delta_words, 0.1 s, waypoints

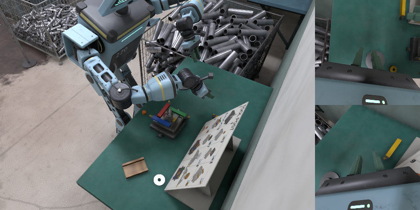R 265 880 816, 67 72 19, 27 0 -96, 32. L 217 841 1053, 39 86 -33, -64 -1 -77, 25. Base. Camera 1003, -1 76 64, 100 1 0

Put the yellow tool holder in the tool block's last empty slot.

R right 24 down 12 near 28 cw 14 tipright 2 L right 22 down 4 away 12 tipnear 2 cw 15 tipright 2 B500500500
